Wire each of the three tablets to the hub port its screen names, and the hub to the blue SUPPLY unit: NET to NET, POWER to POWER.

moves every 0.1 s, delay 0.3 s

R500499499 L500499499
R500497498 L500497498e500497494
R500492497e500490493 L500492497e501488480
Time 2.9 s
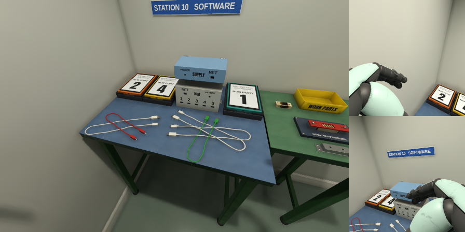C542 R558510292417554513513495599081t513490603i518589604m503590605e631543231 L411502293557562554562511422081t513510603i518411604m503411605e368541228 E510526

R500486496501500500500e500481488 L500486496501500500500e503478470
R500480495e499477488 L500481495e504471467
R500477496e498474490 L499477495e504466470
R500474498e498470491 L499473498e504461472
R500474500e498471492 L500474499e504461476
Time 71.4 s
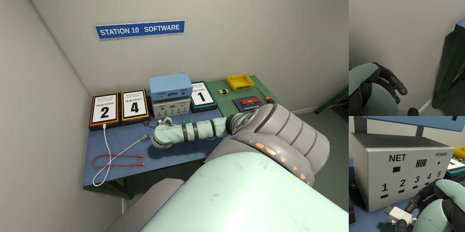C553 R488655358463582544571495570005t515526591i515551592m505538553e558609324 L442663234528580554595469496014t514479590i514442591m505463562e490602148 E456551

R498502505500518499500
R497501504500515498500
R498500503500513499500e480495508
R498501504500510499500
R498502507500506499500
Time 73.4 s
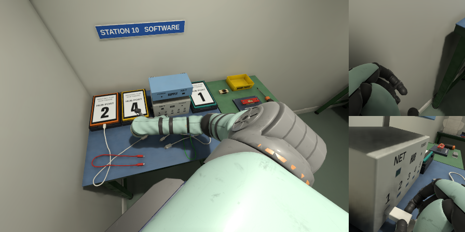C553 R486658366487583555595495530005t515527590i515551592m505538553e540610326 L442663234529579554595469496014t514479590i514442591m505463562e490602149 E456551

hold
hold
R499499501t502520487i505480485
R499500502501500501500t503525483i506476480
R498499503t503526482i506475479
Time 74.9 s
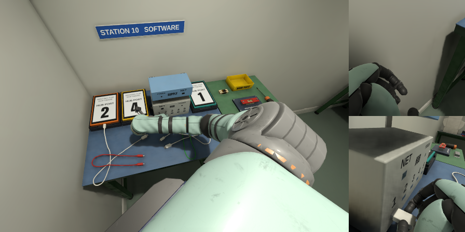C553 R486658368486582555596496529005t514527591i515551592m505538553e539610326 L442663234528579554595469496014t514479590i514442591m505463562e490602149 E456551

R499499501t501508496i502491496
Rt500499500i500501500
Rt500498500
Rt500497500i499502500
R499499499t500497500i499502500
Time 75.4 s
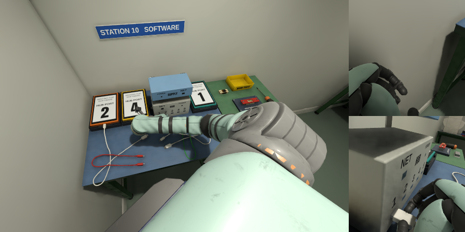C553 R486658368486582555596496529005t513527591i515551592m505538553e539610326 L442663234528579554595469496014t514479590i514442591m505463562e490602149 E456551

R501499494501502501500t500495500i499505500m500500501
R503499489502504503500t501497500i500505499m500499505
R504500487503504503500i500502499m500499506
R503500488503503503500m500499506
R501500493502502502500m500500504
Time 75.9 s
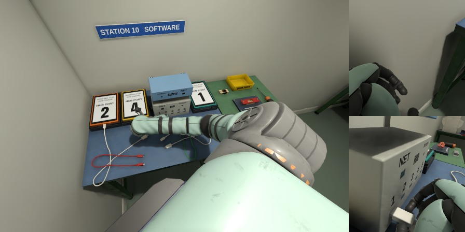C553 R486658366486581557596498527013t514522591i514557592m505537555e540611325 L442663234529580554595469496014t514479590i514442591m505463562e490602148 E456551

R501501498m500500503
hold
hold
hold
hold
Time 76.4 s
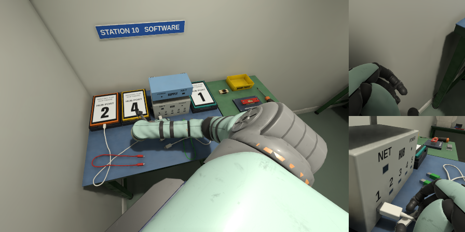C553 R487659363486579560597500524013t514522591i514557592m505536561e541612324 L442663234529579554595469496014t514479590i514442591m505463562e490602148 E456551

hold
hold
R501499500
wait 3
R502499500t500505500i500495500
R503499500
R502499500i500495500
Ri500495500
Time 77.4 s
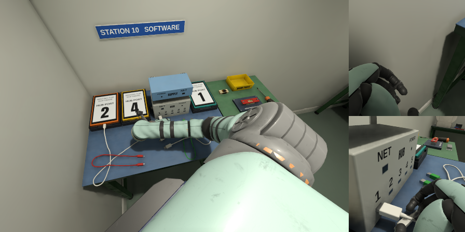C553 R488659363486579560597500524013t514522591i514557592m505536562e541612323 L442663234529580554595469496014t514479590i514442591m505463562e490602148 E456551

Rt500501500i500495500
Rt500502500i501495500
R498497500t500502500i501495500
R496496501t500503500i501495500
R497497502t500504500i500495500
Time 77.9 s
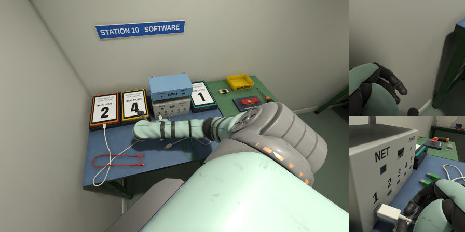C553 R488659363486579560597500524003t514527591i515549592m505536562e542612323 L442663234529580554595469496014t514479590i514442591m505463562e490602148 E456551

R498498504t501504500i500499500
R498498505t500504500
R498499507t501504498i501494497
R498499508m500500499
R497499509m500500498
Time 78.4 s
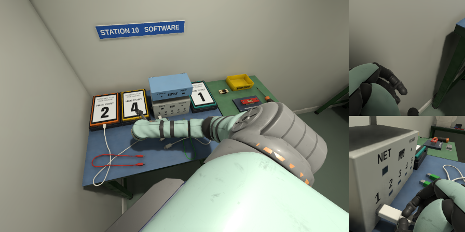C553 R487659364486579560597500523000t514530591i516545593m505536562e541612324 L442663234528579554595469496014t514479590i514442591m505463562e490602149 E456551

R497499510t501503498m500500498
R497500509t501504497i501494497m500500498
hold
Rt501506497i501493497m500500498
hold
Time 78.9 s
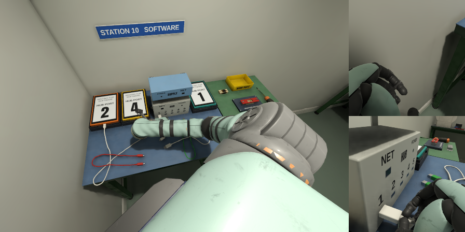C553 R487659365486579560597500523000t514531590i516545591m505536560e540612325 L442663234528579554595469496014t514479590i514442591m505463562e489602149 E456551

Rt501507497i501492497m500501498
hold
R499500504t501503498i501497498m500500501
R499500501t500496500i499507500m500499503
R499500501t500490501i498514501m500499504
Rt499489501i498515501
Rt500490502i498513501m500500502
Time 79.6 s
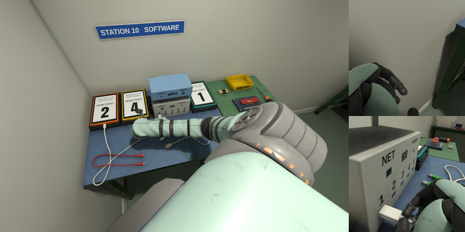C553 R487658365486579560597500523000t514530590i516544591m505537557e540612325 L442663234528579554595469496014t514479590i514442591m505463562e489602149 E456551

R501497498t500496500i499504500
R503490493t500499500
R505484489500499500500t500501500i500498500e507489515
R505485491500494500500t500501500e512491511
R505490495500489500500e518498501
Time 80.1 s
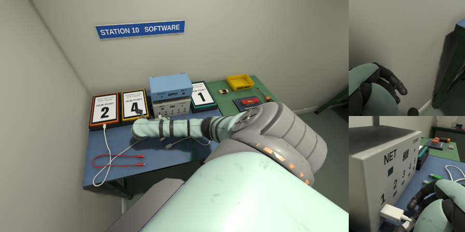C553 R487658364486579560597500524017t514519591i514561592m505536562e541612324 L442663234529580554595469496014t514479590i514442591m505463562e490602148 E456551

R505493497500485500500
R505494498501483500500
R506494498501483500500
R506495499501483500500
R507496500501483501500
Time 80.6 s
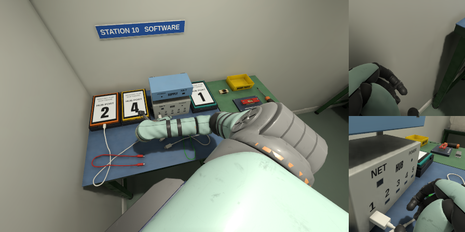C553 R490652360474579556591500542015t514520591i514559591m505536562e553609326 L442663234529579554595469496014t514479590i514442591m505463562e490602148 E456551

R507496500500483501500
R507497501501482501500
R507499502501482501500
R507501503501482500500
R506502503500483500500
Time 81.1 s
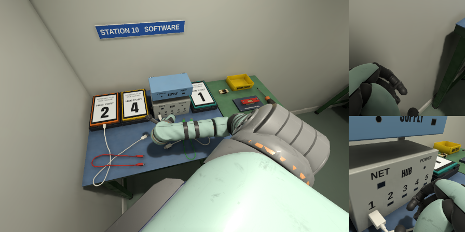C553 R493650360458578547575500567015t514520591i514559591m505536562e565606324 L442663234529579554595469496014t514479590i514442591m505463562e490602148 E456551

R505502503500483501500
R504503503500482501500
R504504503500482501500
R503505503500483501500
R502505502500484501500
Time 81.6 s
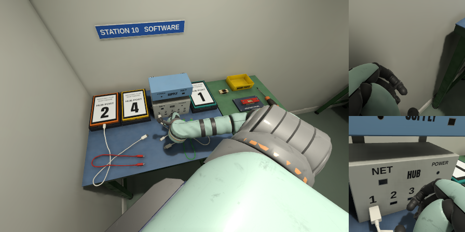C553 R496652361443577529545500589015t514520591i514559591m505536562e581596324 L442663234528580554595469496014t514479590i514442591m505463562e490602148 E456551

R501504501500485501500
R501504501500488501500
R500503501500491500500
R499501500
hold
